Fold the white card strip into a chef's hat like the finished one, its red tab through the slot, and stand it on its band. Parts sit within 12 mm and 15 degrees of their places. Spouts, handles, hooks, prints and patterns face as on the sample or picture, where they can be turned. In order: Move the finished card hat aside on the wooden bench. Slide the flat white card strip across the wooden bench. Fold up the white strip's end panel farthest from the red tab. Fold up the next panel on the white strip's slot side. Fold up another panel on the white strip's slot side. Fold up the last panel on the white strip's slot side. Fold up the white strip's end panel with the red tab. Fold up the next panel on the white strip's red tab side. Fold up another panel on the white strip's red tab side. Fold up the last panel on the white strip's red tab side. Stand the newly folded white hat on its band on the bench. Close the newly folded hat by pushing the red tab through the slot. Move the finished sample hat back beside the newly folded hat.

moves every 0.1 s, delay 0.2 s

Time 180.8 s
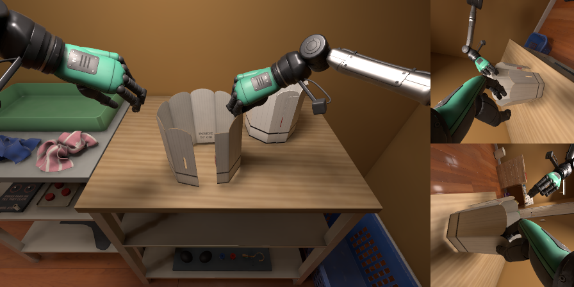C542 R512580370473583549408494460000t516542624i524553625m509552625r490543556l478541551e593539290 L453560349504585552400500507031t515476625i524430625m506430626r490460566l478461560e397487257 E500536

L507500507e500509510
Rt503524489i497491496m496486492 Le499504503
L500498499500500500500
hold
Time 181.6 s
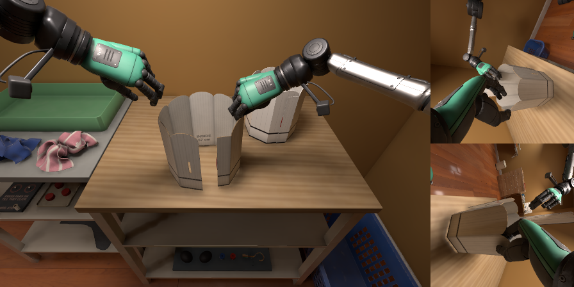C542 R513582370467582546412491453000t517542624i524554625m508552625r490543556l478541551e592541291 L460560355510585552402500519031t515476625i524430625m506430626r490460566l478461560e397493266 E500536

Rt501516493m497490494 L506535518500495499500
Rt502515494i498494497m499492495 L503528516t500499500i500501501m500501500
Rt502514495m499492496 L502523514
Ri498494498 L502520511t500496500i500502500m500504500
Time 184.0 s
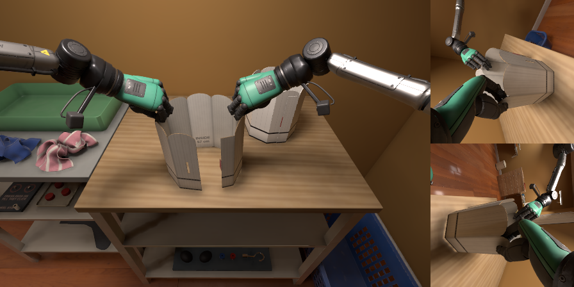C542 R513582370467582546412491453000t516542624i524554625m506553625r490543556l478541551e592541290 L463581366507585552401501513000t515459624i523447625m506447625r490460564l479461557e400505279 E500536

Lr500500497l500500498
hold
Li499505498r500499497l500499498
hold
hold
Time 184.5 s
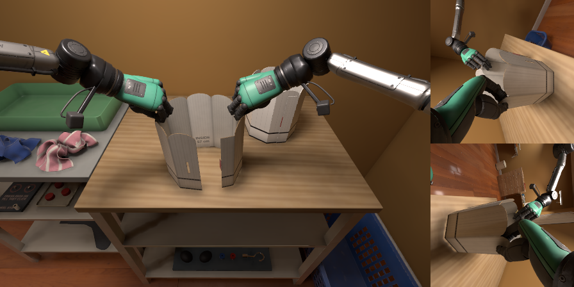C542 R513582370467582546412491453000t516542624i524554625m506553625r490543556l478541551e592541290 L463581366507585552401501513000t515459624i523447625m507447625r490460559l479460553e400505279 E500536

Lt501488496r499499498l500499498
hold
L500499499
L500498499r500498499
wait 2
R500499500 L500499500
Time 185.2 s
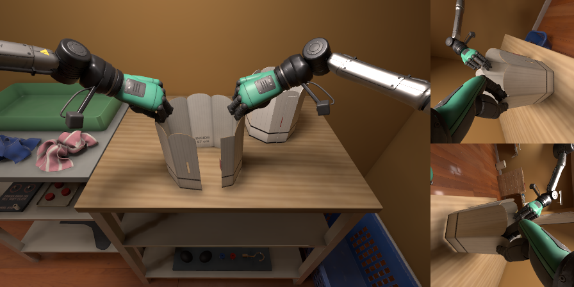C542 R513582370467582546412491453000t516542624i524554625m506553625r490543556l478541551e592541290 L463580366507585553401501513000t515459624i524447625m507447625r490458556l478458551e400505279 E500536

R502497501500498502500t501518492i497491496m500489494 L503494499500498502500t502481492i498508497m498510495
R504496501500496504500t501522490i497489495m500488493 L506489498500495504500t502478490i498510496m498512494e508485497
R505497501500494503500m499487493 L507490497500491504500t502477489m499513493e507485496
R504498502500493501500i498488495 L507495496500489502500e506487496
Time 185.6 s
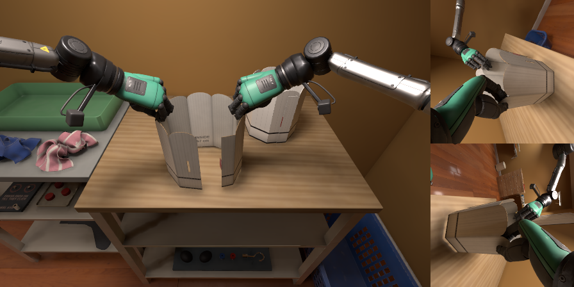C542 R513581370464582545413489451000t516542624i524554625m507553625r490543556l478541551e592541290 L464579366505585553401499511000t515459624i523447625m505447625r490457556l478458551e401503279 E500536

R502498502500493500500i497489496 L507498497501488500500e509486497
R501499502500492500500 L507499498501488500500e511486498
R501499503500492500500 L507500497500488500500e508491499
R502499503500493500500 L508499497500489500500e504496500
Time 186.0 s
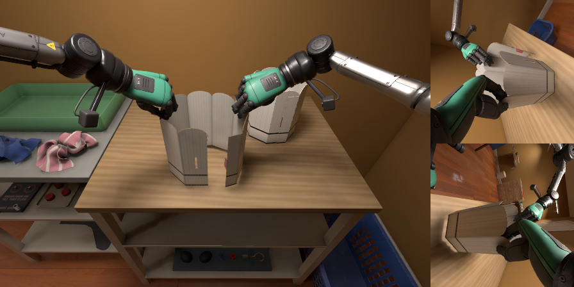C542 R514581371459581542419488443000t515542624i524554625m507553625r490543556l478541551e589542292 L466577365494585553400497495000t516459624i524448625m509448625r490457556l478458551e404497277 E500536

R501499501500494500500 L507500497500490500500e501499500
R500498500500495500500 L505499498500492500500e501500501
R500499500500497500500 L503499499
hold
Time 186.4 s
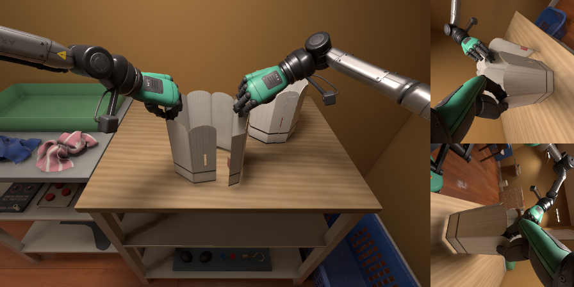C542 R515581372454581537425488435000t515542624i523554625m507553625r490543556l478541551e583542295 L468577364486585552402496480000t516459624i524448625m509448625r490457556l478458551e406495277 E500536

hold
hold
R500501498500503500500 L500501500500501500500
R499502496500506500500 L500501501500502500500e494509502
R498502494500508500500 L501500501499502500500e492511502
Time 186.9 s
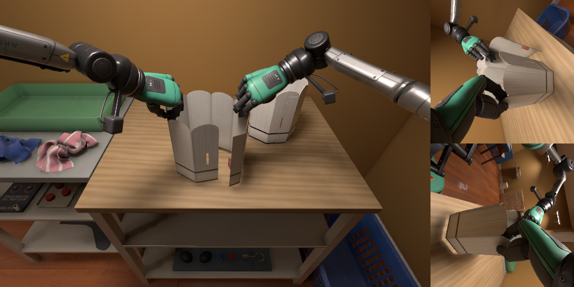C542 R515581372453581537426488433000t515542624i523554625m507553625r490543556l478541551e582542296 L469577364485585551403497478000t516459624i524448625m509448625r490457556l478458551e407495277 E500536

R497500494500509501500 L501499500e493509501
R497498494500509501500 L501498500500501500500e495506501
R497499493500509500500 L502499499t503477490m496513493e497504501
R496499494500508500500 L502499500e500501501
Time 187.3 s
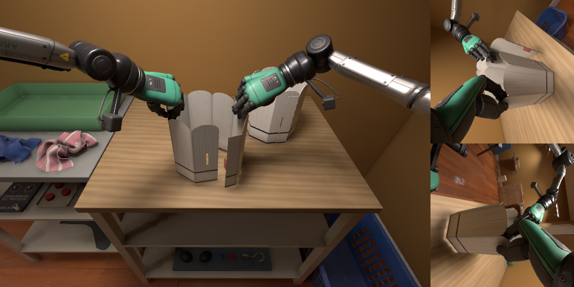C542 R514581370458581541420487442000t515542624i523554625m507553625r490543556l478541551e589543292 L469577364486585551402496480000t516459624i524448625m509448625r490457556l478458551e404498278 E500536

R496500495500508500500 L503501499500499500500e502501502
R496499496500509501500 L502500500e500502501
R496499496501509501500 L502499500500500500500e497505501
R496499497501507500500 L500499500500501500500e494508501
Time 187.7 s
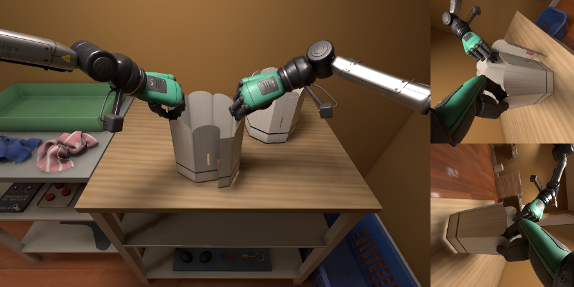C542 R512581368463581546413487452000t515542624i523554625m507553625r490543556l478541551e594542289 L470577364486585551402496480000t516459624i524448625m509448625r490457556l478458551e403500278 E500536

R497499497500505500500 L498500499500502500500e492508499
L498500499e494508500
R499500499500501500500 Le498503500
hold
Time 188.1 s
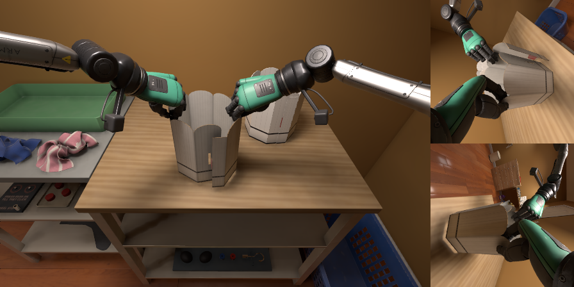C542 R511581367468581550408487462000t515542624i523554625m507553625r490543556l478541551e597541287 L470577364487585551402496481000t516459624i524448625m509448625r490457556l478458551e401502279 E500536

hold
R500500500500502500500 L499499500500501500500
R499500499500503500500 L498500500500503500500
R498499499500504500500 L498500499500504500500
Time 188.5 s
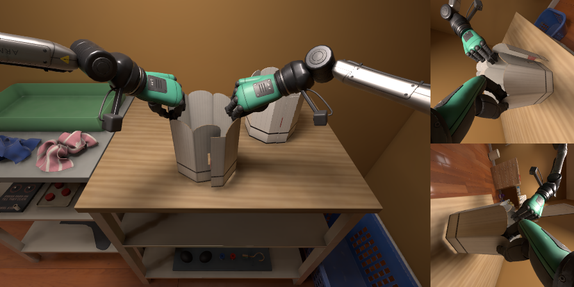C542 R511581366468581550408487463000t515542624i523554625m507553625r490543556l478541551e597541287 L470577364487585551402496482000t516459624i524448625m509448625r490457556l478458551e401503278 E500536

R498499499500504500500 L498500499500503500500
R498499499500504500500 L498499500500503500500
R498500498500504500500 L499500499500503500500
R498499499501504501500 L498500499500503500500
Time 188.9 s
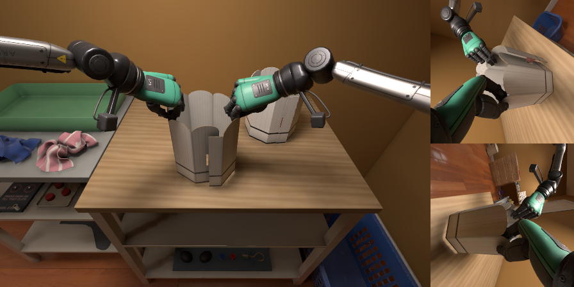C542 R510581366471581552406487468000t515542624i523554625m507553625r490543556l478541551e598540286 L470577364490585552401496486000t516459624i524448625m509448625r490457556l478458551e399506278 E500536

R497499499501504501500 L498499500500503500500
R498500499500503500500 L498500500500503500500
R499500499500502500500
L500499500500501500500
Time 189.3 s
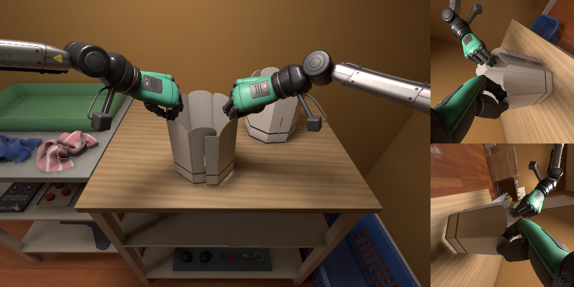C542 R510581366474580554405487473000t515542624i523554625m507553625r490543556l478541551e599539285 L469577364492585552401496491000t516459624i524448625m509448625r490457556l478458551e397509278 E500536

Li497508496m496513492
hold
hold
R499499499500502500500 L498500499500502500500
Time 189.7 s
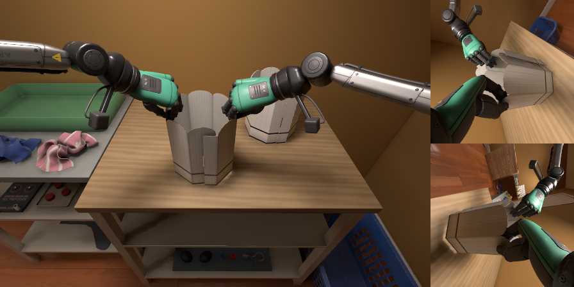C542 R509581366475580554404487475000t515542624i523554625m507553625r490543556l478541551e600539285 L469577364493585553400496493000t516459624i524448625m509449625r490457556l478458551e396510278 E500536

R498500499500503500500 L497500499500504500500
R498499499500503500500t501521491e501493499 L497500500500504500500
R499499499500503500500 L499499500500503500500
R500499500
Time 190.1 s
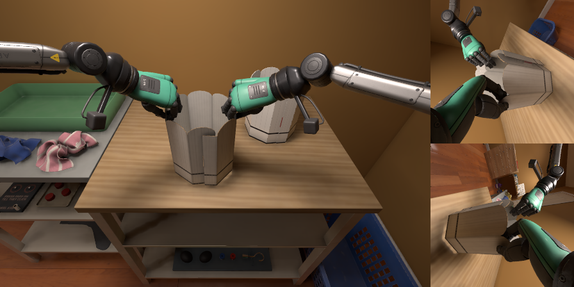C542 R509581365476580554404487477000t515542624i523554625m507553625r490543556l478541551e600539285 L468577364494585553400496495000t516459624i524447625m509449625r490457556l478458551e395511278 E500536

L500500500
hold
hold
R500499500500498500500 L500499500500499500500
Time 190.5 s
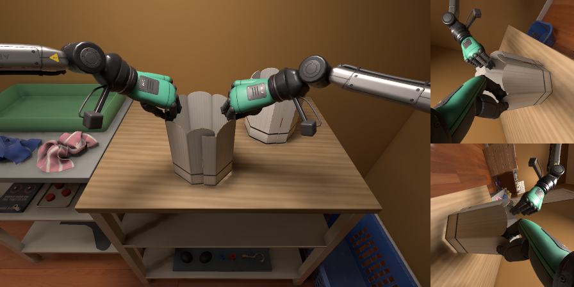C542 R509581366478580555403487480000t515542624i523554625m507553625r490543556l478541551e600537285 L468577364496585553400496498000t517459624i524447625m509449625r490457556l478458551e395513278 E500536

R501499500500497500500 L501499500500498500500
R502500500500497500500 L502499499500497500500
R502500500500497500500 L502500499500497500500
R502500500500496500500 L502500500500497500500
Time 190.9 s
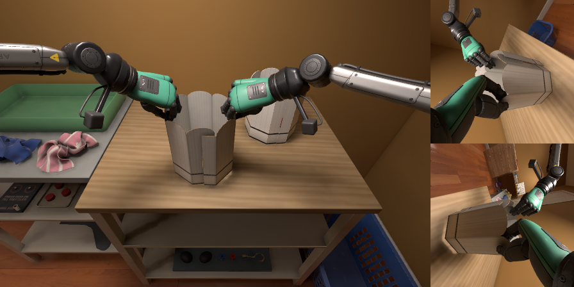C542 R509581366476580554403487477000t515542624i523554625m507553625r490543556l478541551e600538285 L468577364495585553400496497000t517459624i524447625m509449625r490457556l478458551e395512278 E500536

R502500501500496500500 L501499500500497500500
R502500501500497500500 L501499500
R501500500500498500500 L501500500500498500500t502477490m496514492
hold
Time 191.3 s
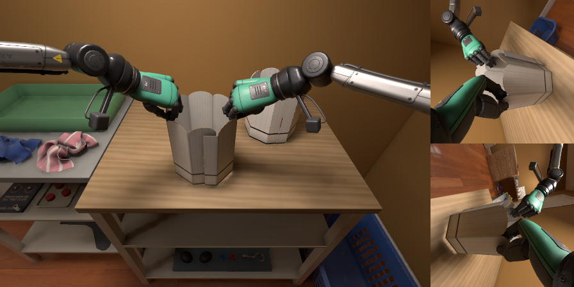C542 R510581366474580553405487472000t515542624i523554625m506552625r490543556l478541551e599539286 L469577364493585552400496493000t516459624i524447625m509448625r490457556l478458551e396510278 E500536

hold
hold
R498502500500504500500 L497502501500504500500
R495504500499508500500 L494505501499508500500
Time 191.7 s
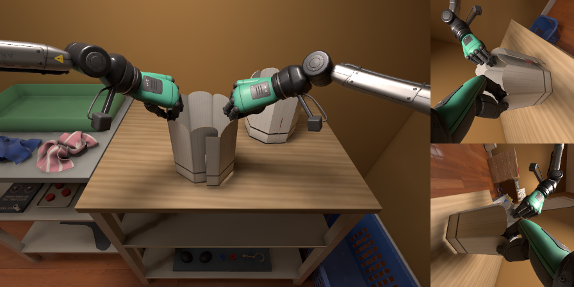C542 R510581366473580553405487471000t515542624i523554625m506552625r490543556l478541551e599540286 L469577364492585552400496491000t516458624i524447625m507448625r490457556l478458551e397509278 E500536

R496507500 L495508501
R498507500500502500500 L498508501
R501505500 L500505500
hold
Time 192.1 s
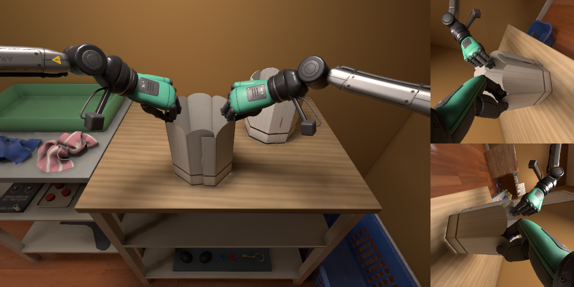C542 R509583366476581554403487477000t515542624i523554625m506552625r490543556l478541551e599539286 L468579365496585552400496498000t516458624i524446625m507448625r490457556l478458551e395513279 E500536

hold
L500500500
Rt500516494i499492497m499490495 L500500500t501483493i499507498m498510495
R500500500t500505498i500497499m500497498 Lt500494498i500502499m499504498
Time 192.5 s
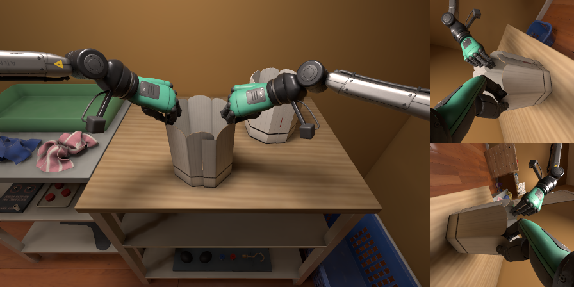C542 R509584366477581554403487478000t515542624i523554625m506553625r490543556l478541551e599540286 L467581365495585552400496498000t516458624i524446625m507448625r490457556l478458551e395514279 E500536

Rt500499500i500501500m500501500 Lt500501500i500499500m500499500
Rt500499500i499501500m500501500 Lt500501500
Rt500499500i499502500m500502500 Lt500502500i499498500m500498500
Rt500498500i500502500m500502500 Lt500502500i500498500m500498500
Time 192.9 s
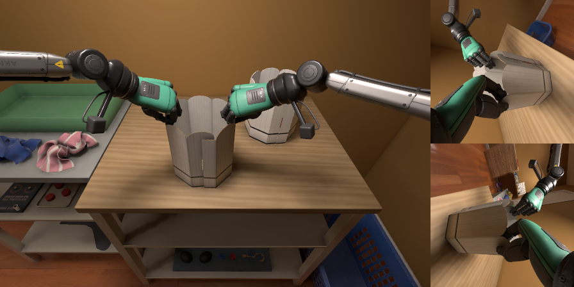C542 R509585366477581554403487478000t515541624i523555625m507554626r490543556l478541551e599540286 L468581365495585552400496498000t516460624i524445625m507447625r490457556l478458551e395514279 E500536

Rt500494500i500505500m500506500r500499501l500499501 Lt500505500i500494500m500493500r500501501l500501501
Rt500488500i501511500m500511500r500500503 Lt499511500i500489500m500488500r500501502
Rt500489500i501509500r500499504l500499504 Li500491500r500502506l500501504
Rr500498507l501499504 Lm499493500r500501504l501502505
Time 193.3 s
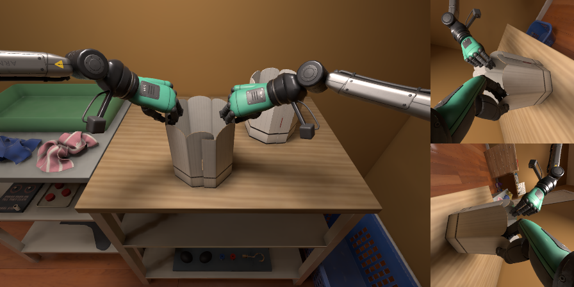C542 R509585366477581554403487478007t515536624i522559625m507558626r490542557l478541551e599540286 L468581365495585552400496498007t516464624i524441625m507442625r490457556l478459551e395514279 E500536

Rl501499506 Lt500503500r500501507l501501506
Rr500499505 Lm499499500r500501505l500500503
Rt500498500i500501500m499502500r500500502l500500504 L500499499t500503500i500498500m500498500r500501503l500500503
R501497498t500496500i500503500m499504500r500500502l500500502 L500497498t500504500i500497500m500497500r500500502
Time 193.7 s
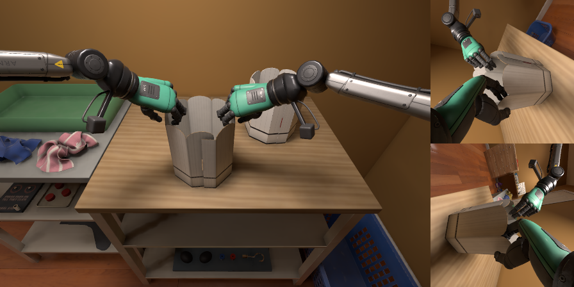C542 R509585366477581554403487478024t515527624i523566625m507566626r490540564l479539557e599540286 L468581365495585552400496498024t515472624i524433625m507433625r490459563l479461557e395514279 E500536

R501493496i500503500 L500493496r500500501
R503488492t500498500 L501488493e495498494
R504483489t500498500i500502500m500502500 L501483489t500503500i500497500m500498500e494496492
R506478485t500497500i500503500m500502500 L501476486m500497500
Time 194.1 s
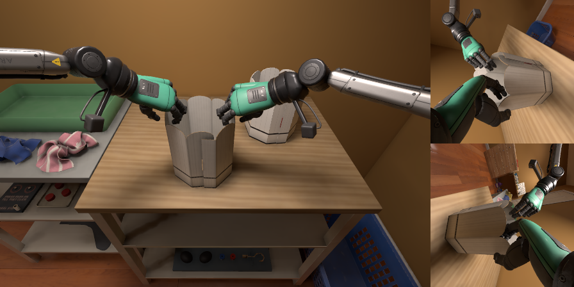C542 R509583365476581554403487478031t515524624i523569625m506570626r490540566l478539559e600539285 L468579364495585552400496498030t515476624i524431625m506430625r490460566l478461559e395513278 E500536

R508472482t501500500i501500500m500499500e514484487 L502471481i500497500
R509467478500501500500t500501500i500499500e516481484 L501466475t500507500i500493500m500493500
R511465477499502500500 L499463468t500512500i500488500m500488500
R519477488499508499500 L489472461t500516500i500484500m500484500
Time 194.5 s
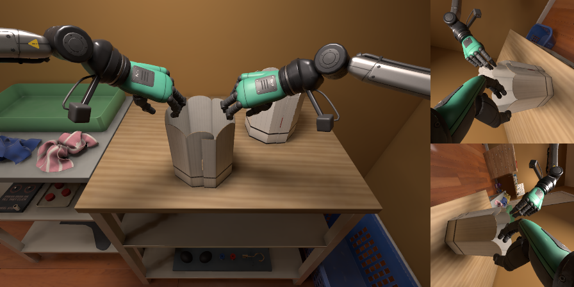C542 R512573358477581554403487478033t515523624i524571625m506571626r490540566l478539559e605535281 L468569357495585552400496498036t515479624i524427625m506427625r490460566l478461559e392509274 E500536

R528490503498514498500 L479484457t500518500i500483500m500483500
R535500514498516498500 L477494464499501499500i500488500m500488500
R540500520498516498500 L481498475
R544500523499515498500e507495490 L490501487t500503500
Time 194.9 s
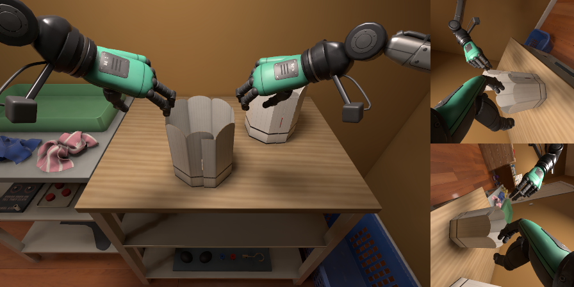C542 R522565356486582555401489492031t515524624i524570625m506570626r490540566l478539559e611529274 L462558341496585553400496498074t515498625i524408625m507408626r490460566l478461559e384507260 E500536

R544500524499515498500
R541500525498516498500 L500500500
R537500526498517498500
R533500528499518497500
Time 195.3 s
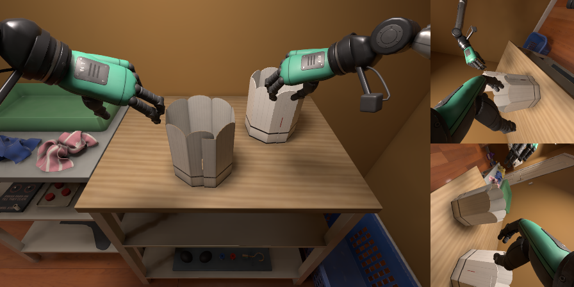C542 R540565366501583555401491514031t515524624i524570625m506570626r490540566l478539559e614527270 L459558336497585552400497499083t515502624i524405625m507404625r490460566l478461559e378511253 E500536

R530499531499518497500
R528499533499518497500e487490515
R525501534499517497500
R519501533499517497500
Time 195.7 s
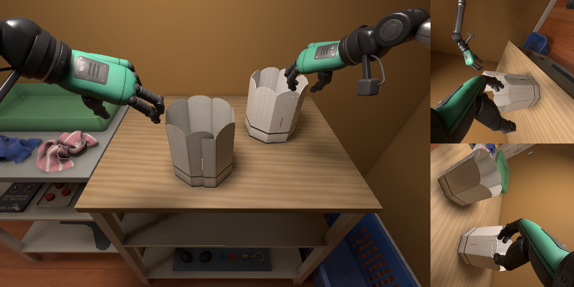C542 R555565378517585550408495539031t515524624i524570625m506570626r490540566l478539559e612526272 L459558336496585552400497499083t515503624i524405625m507404625r490460566l478461559e379511253 E500536

R511503531499517498500
R502508525500511498500
R496513517
R496511508500501499500
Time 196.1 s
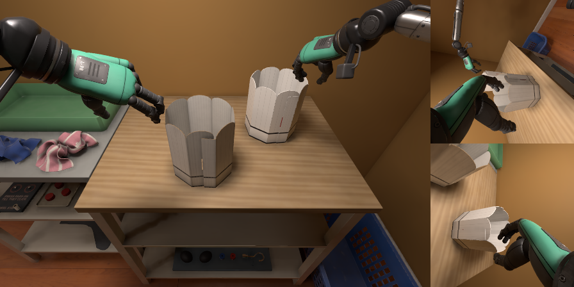C542 R562567391531585542420499560031t515524624i524570625m506570626r490540566l478539559e604523280 L459558336496585552400496499083t515503624i524405625m507404625r490460566l478461559e378511253 E500536

hold
hold
hold
hold
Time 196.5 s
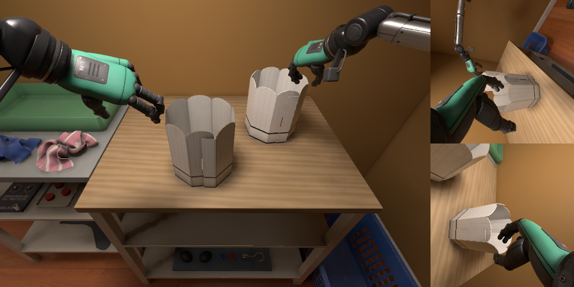C542 R561570394533585542421500561031t515524624i524570625m506570626r490540566l478539559e600524284 L459558336496585552400497499083t515503624i524405625m507404625r490460566l478461559e379511253 E500536

hold
hold
R500499500
hold
R499499500
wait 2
R503512508
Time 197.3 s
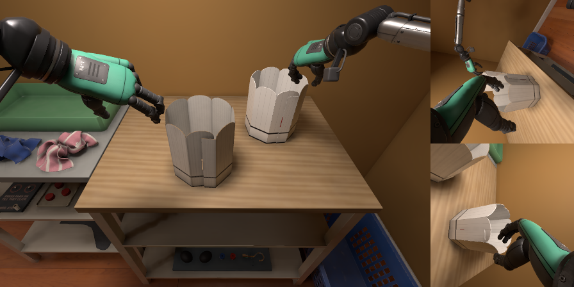C542 R561570395533585542421500561031t515524624i524570625m506570626r490540566l478539559e600524284 L459558336496585552400497499083t515503624i524405625m507404625r490460566l478461559e379511253 E500536

R506524515m500499500
R507529516t501504500i500498500m500497499r500500499
R507523512t500502500m500497500r501500500e492510507
R507517508t500507500i500495500m500495500r500500501e494505504
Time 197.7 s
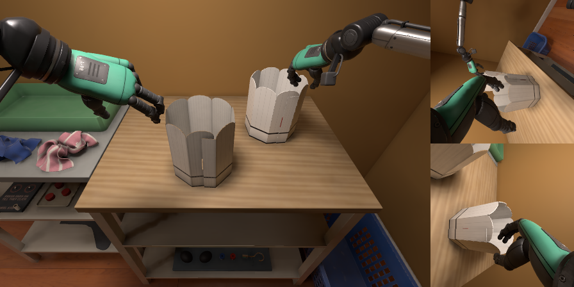C542 R562575398533585541421500561031t515524624i524570625m506569626r490540566l478539559e598527287 L459558336496585552400497499083t515503624i524405625m507404625r490460566l478461559e379511253 E500536

R506510505t500504500i500495500m500495500r500500501e496505503
R502505502t500504500i500495500m500495500
R500502501t500504500i500495500m500496500
Ri500496500
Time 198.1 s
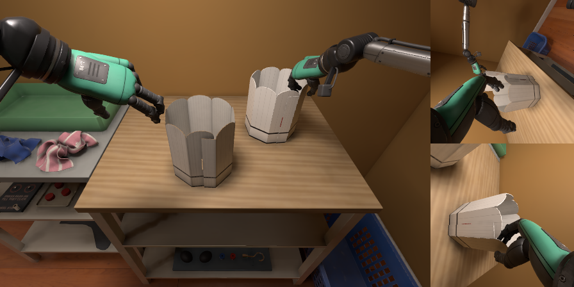C542 R565583402532585542421500561020t515529624i524565625m506564625r490540567l478539559e595530289 L459558336496585552400497499083t515503624i524405625m507404625r490460566l478461559e379511253 E500536

Rt500504500i500495500m500495500
Rt500504500i500495500m500495500
Rt500504500i500494500m500495500
Rt500504500i500494500m500494500
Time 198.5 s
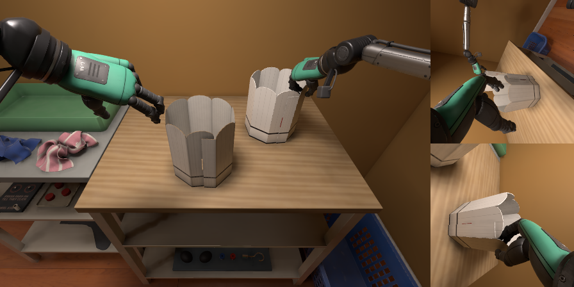C542 R565584402532585542421500561012t515533624i524560626m506559626r490540567l478539559e594531289 L459558336496585552400497499083t515503624i524405625m507404625r490460566l478461559e379511253 E500536

Rt500504500i500494500m500495500
Rt500504500
Rt500501500i500498499r500500499
Rt501510496i498495497m500495496r500500498l501500499
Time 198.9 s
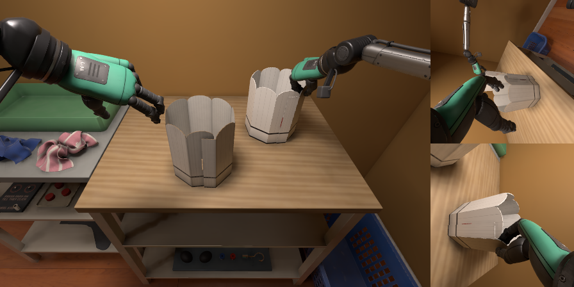C542 R565584402532585542421500561000t515538624i524553626m506553626r490540567l478539559e594531289 L459558336496585552400497499083t515503624i524405625m507404625r490460566l478461559e379511253 E500536

Rt502520492i497491496m500491495r500500497l501500497
Rt503525488i497488495m499488493r500500497
Rt503523489r500500497l501500497
Rt503523490i497488495r500500497
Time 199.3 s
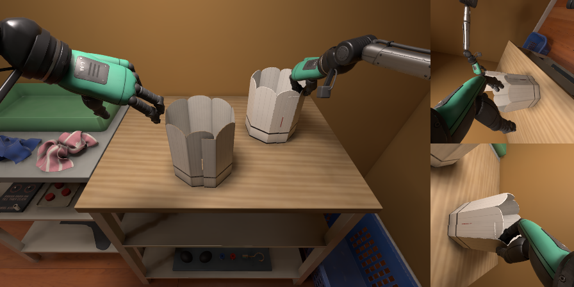C542 R565584402532585542421500561000t515539624i523551625m506551625r490540565l479539558e594531289 L459558336496585552400497499083t515503624i524405625m507404625r490460566l478461559e379511253 E500536

R500499499r500500497l500500498
R500496499r500500497l500500498
R500492500
R500487500r500501497l500501498
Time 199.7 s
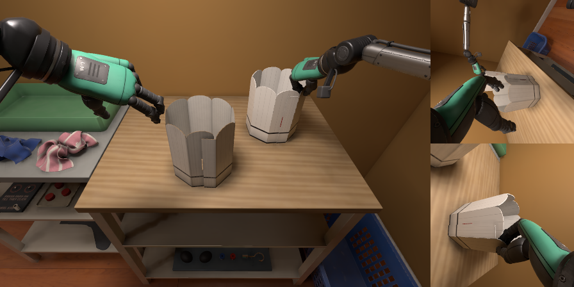C542 R565584402532585542421500561000t515540624i523551625m505551625r490540561l479539555e595531289 L459558336496585552400497499083t515503624i524405625m507404625r490460566l478461559e379511253 E500536

R500484500
R500483499
R500485500t503523489r499501499l500501499
R500490500
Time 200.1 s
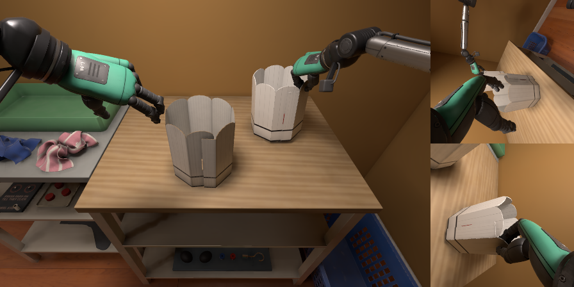C542 R565579402532585542421500561000t515540624i523551625m505551625r491541558l479540553e595529289 L459558336496585552400497499083t515503624i524405625m507404625r490460566l478461559e379511253 E500536

hold
Rt502523490i497487494r500501499l500501499
hold
R500500498
